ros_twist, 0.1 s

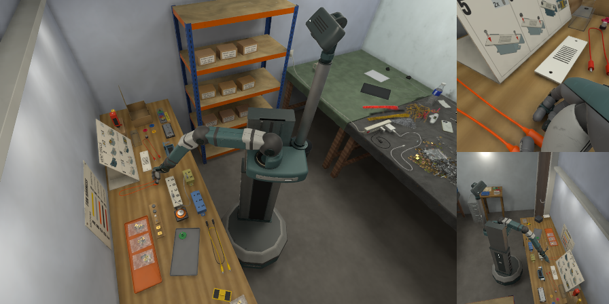R 7 -704 6, 48 -29 -83, -76 -60 -23, 15, tips 18 26 106, 17 68 107, 6 43 74. Base. Camera 866 -132 1311, -66 -6 -75, -9 100 0

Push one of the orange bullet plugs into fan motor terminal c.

twist: {linear: {x: -0.020, y: -0.009, z: -0.016}, angular: {x: -0.03, y: 0.00, z: -0.04}}
gripper: {position: 0.015}
thumb: {thumb_x: 0.000, thumb_y: 0.000, thumb_z: 0.000}
index: {index_x: 0.000, index_y: 0.000, index_z: 0.000}
middle: {middle_x: 0.000, middle_y: 0.000, middle_z: 0.000}
cmd_vel: {linear: {x: 0.000, y: 0.000}, angular: {z: 0.00}}
